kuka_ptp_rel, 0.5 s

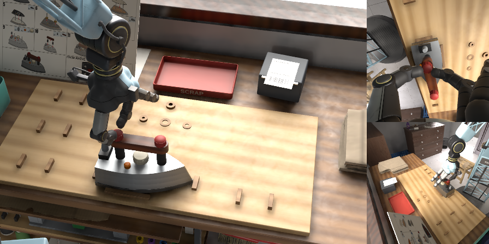R joints 6 24 -24 126 18 33 -12, 513 -231 162, 1 0 -100, 85 -52 1, 16, tips 0 -23 163, 30 125 157, 0 17 160, -30 124 158. Torso joints 519. Base. Camera -401 -324 1088, 71 -5 -71, -8 -100 -2

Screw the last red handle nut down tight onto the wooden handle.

PTP_REL {A1 12.46, A2 -1.25, A3 14.29, A4 -0.04, A5 -9.33, A6 -0.66, A7 -44.27}
GRIP(14.1)
SET_thumb({thumb_x 0.0, thumb_y 3.8, thumb_z -6.5})
